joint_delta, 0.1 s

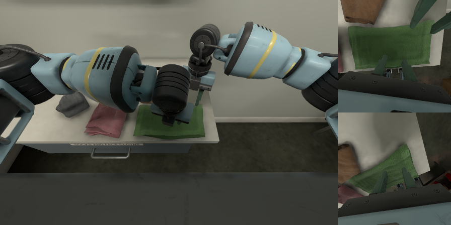R joints 113 24 -85 90 -84 94 -96, 498 -84 858, -22 7 -97, -31 -95 1, 39. L joints 116 14 -92 114 73 -89 83, 418 -12 854, 21 -3 -98, -30 -95 -3, 40. Torso joints 362. Base. Head 0 58. Camera 199 0 1249, 53 0 -85, 0 -100 0

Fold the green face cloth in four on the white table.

R487492502489496491423503 L494437487472476462611503 B500500500 E500500
